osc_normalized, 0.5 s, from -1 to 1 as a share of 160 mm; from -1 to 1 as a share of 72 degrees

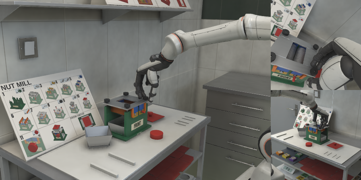R 628 46 170, 5 0 -100, 100 -6 5, 35, tips 21 37 177, 33 93 178, 9 93 178, -14 57 92, -30 55 83. Base. Camera -191 907 530, 69 -67 -27, -69 -72 2

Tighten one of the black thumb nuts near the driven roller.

[0.004, -0.003, 0.006, 0.000, 0.000, 0.010, 0.53, 0.012, 0.032, 0.000, 0.000, 0.000, 0.000, -0.001, -0.007, 0.000, 0.000, 0.000, 0.000, -0.002, -0.002, 0.009, 0.000, 0.000, 0.000]
